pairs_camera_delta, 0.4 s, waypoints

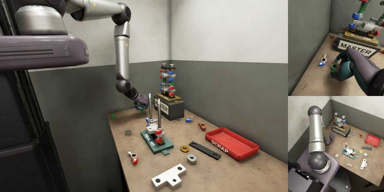R -17 74 856, -6 74 66, 96 -14 25, 22, tips 15 21 124, 15 72 125, 6 44 74, -10 40 66, -21 39 60. Base. Camera 372, -6 -95 -30

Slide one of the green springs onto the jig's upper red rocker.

position x=+6 y=+21 z=+8 grip=-1 thumb thumb_x=+0 thumb_y=+0 thumb_z=+0 index index_x=+0 index_y=+0 index_z=+0 middle middle_x=+0 middle_y=+0 middle_z=+1 ring ring_x=+0 ring_y=+0 ring_z=+0 little little_x=-1 little_y=+0 little_z=-1
